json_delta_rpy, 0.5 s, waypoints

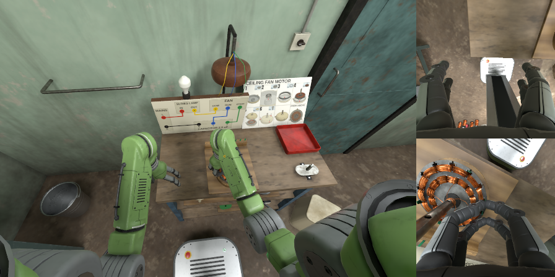R 447 -98 97, 0 0 -100, -43 90 0, 0, tips 18 -5 145, 18 5 146, -18 6 145, -18 -4 145. L 381 160 187, 0 0 -100, 0 -100 0, 126, tips 18 74 147, 18 -74 147, -18 -74 147, -18 74 147. Base. Camera 106 -8 825, 59 -6 -80, -11 -99 0

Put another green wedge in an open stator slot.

{"right": {"position": {"x": 1.1, "y": 0.2, "z": -0.8}, "thumb": {"thumb_x": 0.1, "thumb_y": 25.3, "thumb_z": -16.7}, "index": {"index_x": 0.0, "index_y": -37.0, "index_z": -27.4}, "middle": {"middle_x": 0.0, "middle_y": -35.6, "middle_z": -25.7}, "ring": {"ring_x": 0.0, "ring_y": 35.6, "ring_z": -26.8}}, "left": {"position": {"x": 0.1, "y": -0.1, "z": 0.0}}}
